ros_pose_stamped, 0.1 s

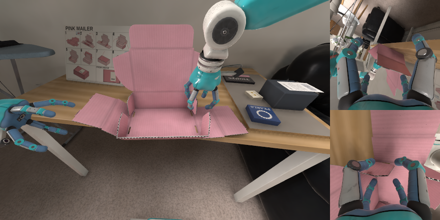R 481 -101 814, 20 -1 -98, -73 67 -15, 60, tips 0 -37 123, 36 0 123, 0 37 123, -36 0 124. L 363 314 805, 10 -89 -45, 28 46 -84, 126, tips 0 76 121, 66 0 123, 0 -66 123, -67 0 123. Base. Head 2 40. Camera 162 3 1035, 77 3 -64, 4 -100 0
right_pose: {position: {x: 0.4813, y: -0.1011, z: 0.8142}, orientation: {x: -0.406, y: 0.909, z: -0.044, w: 0.088}}
right_gripper: {position: 0.0603}
right_thumb: {thumb_x: 0.0000, thumb_y: -0.0371, thumb_z: 0.1234}
right_index: {index_x: 0.0363, index_y: 0.0000, index_z: 0.1233}
right_middle: {middle_x: 0.0000, middle_y: 0.0366, middle_z: 0.1233}
right_ring: {ring_x: -0.0364, ring_y: 0.0000, ring_z: 0.1236}
left_pose: {position: {x: 0.3635, y: 0.3136, z: 0.8055}, orientation: {x: 0.093, y: 0.847, z: -0.510, w: 0.114}}
left_gripper: {position: 0.1261}
left_thumb: {thumb_x: 0.0000, thumb_y: 0.0757, thumb_z: 0.1205}
left_index: {index_x: 0.0660, index_y: 0.0000, index_z: 0.1234}
left_middle: {middle_x: 0.0000, middle_y: -0.0661, middle_z: 0.1230}
left_ring: {ring_x: -0.0672, ring_y: 0.0000, ring_z: 0.1230}
base: {forward: 0.0000, left: 0.0000, turn_left: 0.000}
head: {pan: 0.036, tilt: 0.695}

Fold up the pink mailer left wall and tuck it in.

right_pose: {position: {x: 0.4849, y: -0.1010, z: 0.7818}, orientation: {x: -0.406, y: 0.908, z: -0.044, w: 0.089}}
right_gripper: {position: 0.0607}
right_thumb: {thumb_x: 0.0000, thumb_y: -0.0372, thumb_z: 0.1234}
right_index: {index_x: 0.0366, index_y: 0.0000, index_z: 0.1234}
right_middle: {middle_x: 0.0000, middle_y: 0.0369, middle_z: 0.1233}
right_ring: {ring_x: -0.0365, ring_y: 0.0000, ring_z: 0.1235}
left_pose: {position: {x: 0.3228, y: 0.3019, z: 0.7977}, orientation: {x: 0.065, y: 0.834, z: -0.534, w: 0.118}}
left_gripper: {position: 0.1203}
left_thumb: {thumb_x: 0.0000, thumb_y: 0.0667, thumb_z: 0.1235}
left_index: {index_x: 0.0664, index_y: 0.0000, index_z: 0.1233}
left_middle: {middle_x: 0.0000, middle_y: -0.0665, middle_z: 0.1230}
left_ring: {ring_x: -0.0674, ring_y: 0.0000, ring_z: 0.1232}
base: {forward: -0.0001, left: 0.0000, turn_left: 0.000}
